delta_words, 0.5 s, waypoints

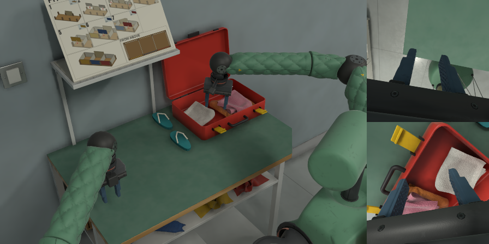R 100 1029 1558, -8 99 11, -98 -9 15, 64. L -270 1036 1050, 0 100 0, 83 0 56, 37. Camera 1978, -2 58 81, 100 3 0

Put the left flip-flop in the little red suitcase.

R left 79 down 21 near 46 tipnear 3 ccw 25 tipright 4 open 8 L right 0
